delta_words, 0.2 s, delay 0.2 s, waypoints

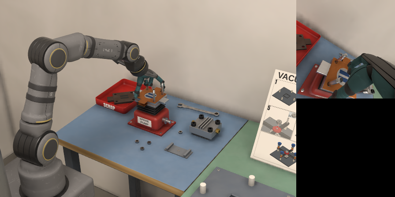R -36 892 1506, -11 99 -2, 80 11 59, 66, tips 13 -9 104, 18 35 54, 4 103 102. Camera 1847, -2 52 85, 100 4 0

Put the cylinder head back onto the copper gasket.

R up 11 away 1 cw 1 close 1t500501500i500499501m500500500
